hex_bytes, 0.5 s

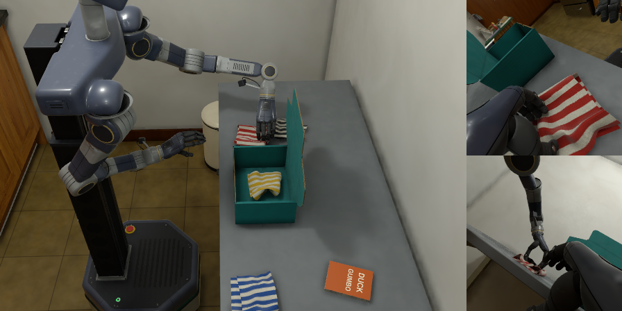R -151 1232 1349, 79 53 31, 49 -85 19, 78, tips 15 1 124, 21 93 126, 4 93 126, -13 94 122, -28 95 107. L 103 1222 1411, -1 100 -3, 11 4 99, 46, tips 15 -16 124, 21 -77 125, 4 -77 125, -13 -78 122, -28 -80 109. Base. Camera 2044, 0 69 72, 100 0 0

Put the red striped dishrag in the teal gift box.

80080080080080080031480080080080080080080080080080080080080080080089A7EB826804802800857800800800800800800800800800800800800800800800800800800
